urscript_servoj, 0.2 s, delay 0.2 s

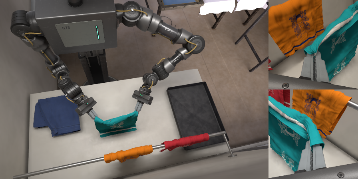R joints 1 -5 -22 123 -15 -62 -21, 509 -4 1105, 76 48 -43, 64 -66 39, 2. L joints 64 64 -107 128 15 -33 41, 510 223 1106, 74 -51 -44, -66 -64 -38, 3. Torso joints 925. Base. Camera 774 88 2089, -38 14 -91, 20 98 7
servoj([0.0260, -0.0939, -0.3904, 2.1492, -0.2565, -1.0829, -0.3629]) # right
rq_move(251) # right
servoj([1.1216, 1.1183, -1.8716, 2.2354, 0.2656, -0.5678, 0.7189]) # left
rq_move(249) # left
set_torso([0.925])
set_base([0.000, 0.000, 0.0000])

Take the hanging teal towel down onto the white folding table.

servoj([-0.0812, -0.0975, -0.4014, 2.1512, -0.2124, -1.0592, -0.4176]) # right
servoj([1.0258, 1.1135, -1.9034, 2.2394, 0.3341, -0.5664, 0.6667]) # left
rq_move(243) # left
set_base([0.000, 0.000, -0.0001])
